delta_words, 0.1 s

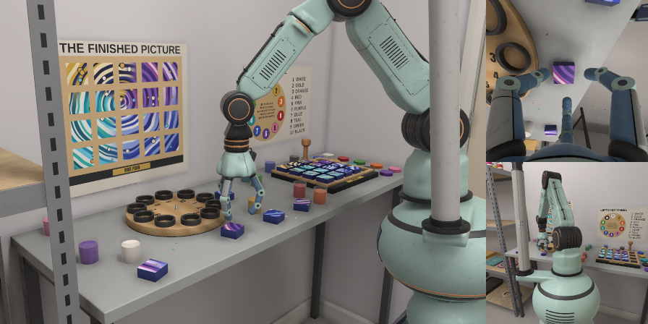R -9 380 1000, 1 100 -1, 57 -1 -82, 61, tips 0 -39 146, 33 20 146, -34 19 146. Base. Camera 1297, 1 25 97, 100 -2 0

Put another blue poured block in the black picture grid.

R left 6 near 2 cw 20 open 1t500500500i500500500m500500500
